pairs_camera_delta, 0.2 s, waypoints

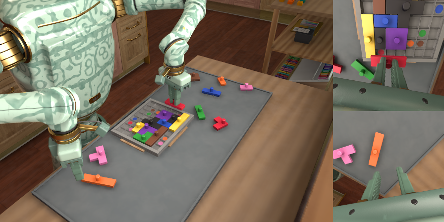R -226 150 748, 3 78 62, 28 59 -75, 34. L 30 -38 1034, 3 78 63, -68 -44 58, 12. Base. Camera 1491, -3 -78 -62

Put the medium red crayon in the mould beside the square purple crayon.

R: position x=+0 y=+0 z=+0 | L: position x=-7 y=+3 z=+4 rotation rx=+0.1 ry=-1.1 rz=-0.1 grip=-3 | base forward=+0 left=+0 turn_left=+0.0
